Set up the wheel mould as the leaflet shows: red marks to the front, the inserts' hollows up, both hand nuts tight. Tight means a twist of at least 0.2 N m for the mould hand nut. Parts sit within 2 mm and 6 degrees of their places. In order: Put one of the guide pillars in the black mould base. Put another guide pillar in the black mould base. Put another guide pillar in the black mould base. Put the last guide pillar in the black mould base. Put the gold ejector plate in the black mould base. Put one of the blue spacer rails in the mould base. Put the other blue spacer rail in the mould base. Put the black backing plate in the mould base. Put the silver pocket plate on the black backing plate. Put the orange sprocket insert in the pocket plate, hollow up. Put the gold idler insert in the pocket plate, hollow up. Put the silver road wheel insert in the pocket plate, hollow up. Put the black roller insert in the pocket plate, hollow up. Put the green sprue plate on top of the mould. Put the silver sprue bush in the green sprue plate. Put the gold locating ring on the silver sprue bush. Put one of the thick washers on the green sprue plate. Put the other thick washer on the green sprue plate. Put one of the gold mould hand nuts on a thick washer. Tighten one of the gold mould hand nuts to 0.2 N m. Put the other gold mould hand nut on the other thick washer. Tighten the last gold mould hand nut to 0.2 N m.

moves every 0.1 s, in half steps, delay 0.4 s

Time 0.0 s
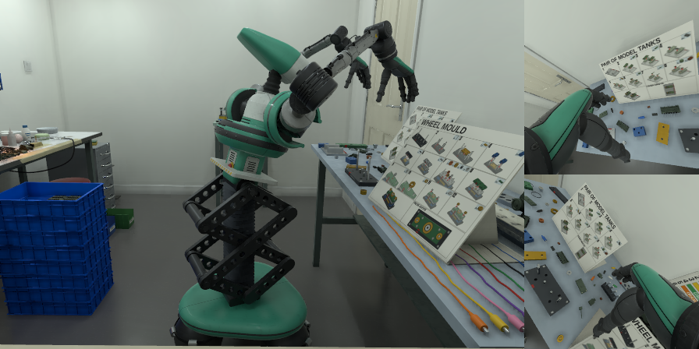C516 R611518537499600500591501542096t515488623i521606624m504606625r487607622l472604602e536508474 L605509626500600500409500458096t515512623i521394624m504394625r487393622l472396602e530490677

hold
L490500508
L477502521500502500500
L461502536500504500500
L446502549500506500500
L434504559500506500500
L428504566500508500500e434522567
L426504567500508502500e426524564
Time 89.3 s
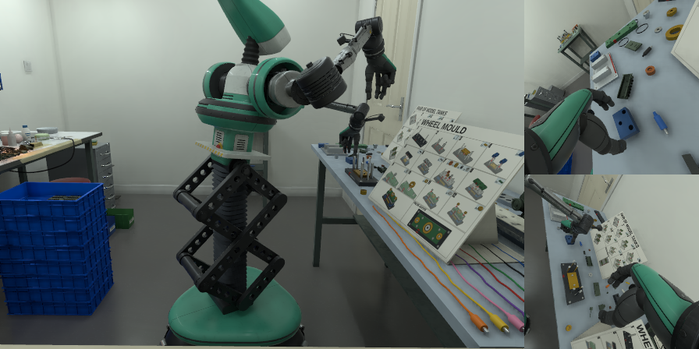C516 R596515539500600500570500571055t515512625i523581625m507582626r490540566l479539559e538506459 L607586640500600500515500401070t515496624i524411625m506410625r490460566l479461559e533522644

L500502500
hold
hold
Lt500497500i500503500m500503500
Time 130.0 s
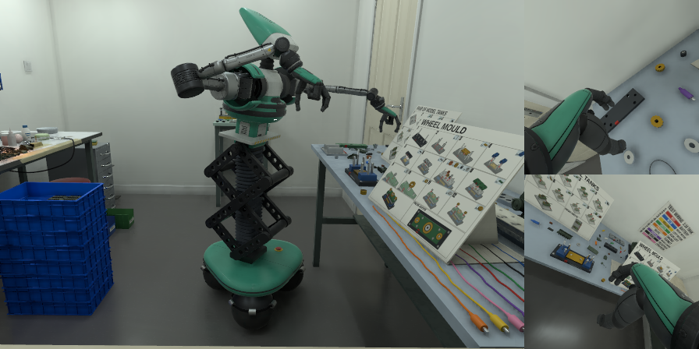C516 R541524548501600500598499480068t515505624i523588625m506588625r490540566l479539559e437506549 L684572730501600500400501493070t515496624i524411625m506410625r490460566l479461560e582513761

R473482496 L524518510501490497500
R487492498 L511506503
R496498497501500502500
hold
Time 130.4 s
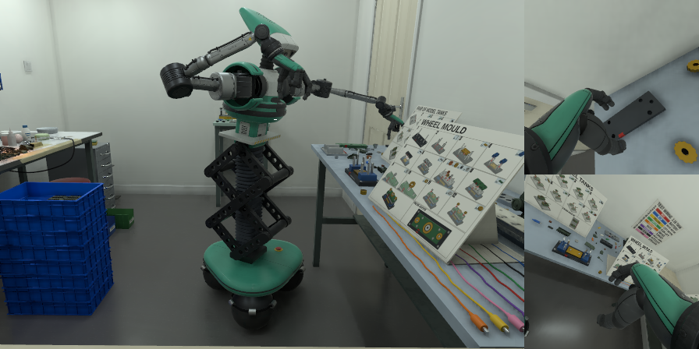C516 R527516547501600500597499476068t515505624i523588625m506588625r490540566l479539559e428507556 L696582735502600500402502479070t515496624i524411625m506410625r490460566l479461560e591514751

hold
hold
hold
hold
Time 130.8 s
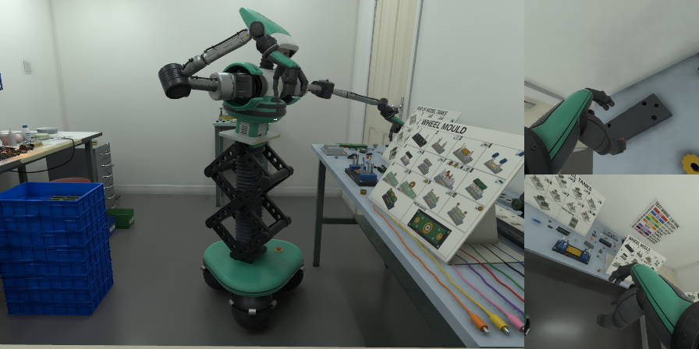C516 R526515547500600500597500475068t515505624i523588625m506588625r490540566l479539559e428507557 L697582735502600501403502477070t515496624i524411625m506410625r490460566l479461560e592515750

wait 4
L503510489
L506522481
L506532481
L506536485
L502532492
L501524497
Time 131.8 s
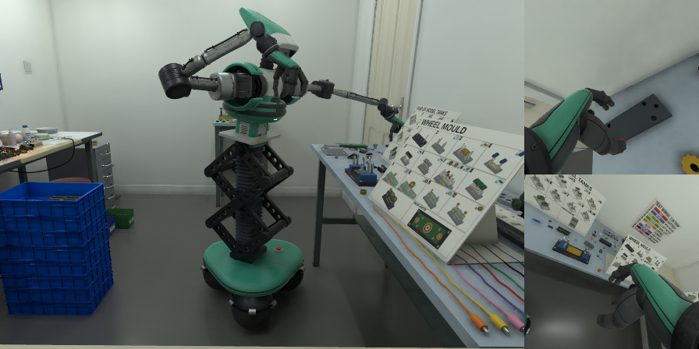C516 R526515547500600500597500475068t515505624i523588625m506588625r490540566l479539559e428507557 L698584734502600500403503477070t515496624i524411625m506410625r490460566l479461560e593516748

L500518500
L500514500
L500508500
hold
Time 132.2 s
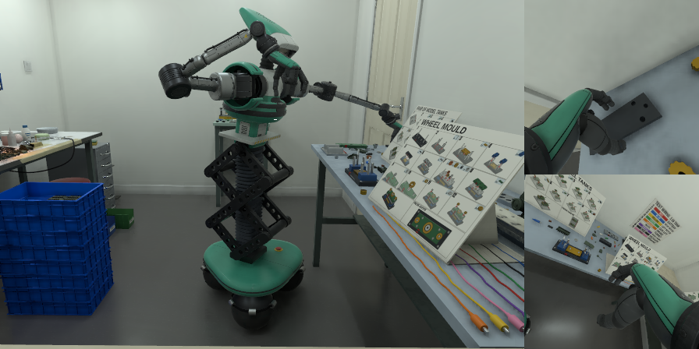C516 R526515547500600500597500475068t515505624i523588625m506588625r490540566l479539559e428507557 L699591731502600501403502477070t515496624i524411625m506410625r490460566l479461560e595518746

hold
Lt501500500
Lt501496500i500503500m500503500
Lt501494500i500505500m500505500
